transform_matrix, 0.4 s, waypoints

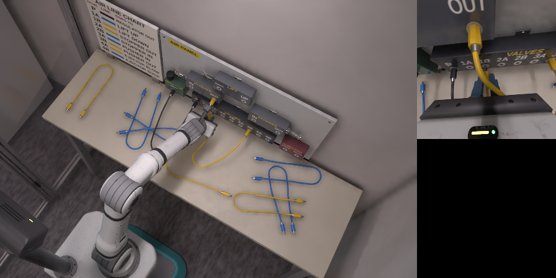R 676 -21 978, 70 2 -71, 2 -100 -1, 13. Base. Camera 12 -357 2536, 35 17 -92, 53 -85 4
matrix: 0.709 0.024 0.705 0.676 0.012 -1.000 0.022 -0.021 0.705 -0.007 -0.709 0.978; gripper: 0.013
base: 0.000 0.000 0.000

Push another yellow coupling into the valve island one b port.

matrix: 0.705 0.025 0.709 0.687 0.014 -1.000 0.022 -0.020 0.709 -0.006 -0.705 0.978; gripper: 0.000
